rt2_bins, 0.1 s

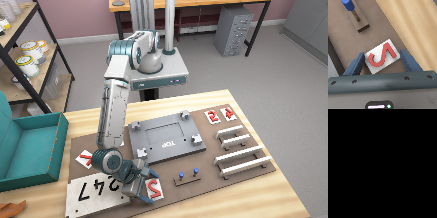R 750 -92 35, 21 53 -82, 93 -37 -1, 78. Base. Camera 953 -96 702, -64 13 -76, 20 98 0

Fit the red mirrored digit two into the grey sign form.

0 128 128 128 128 128 128 178 128 128 128
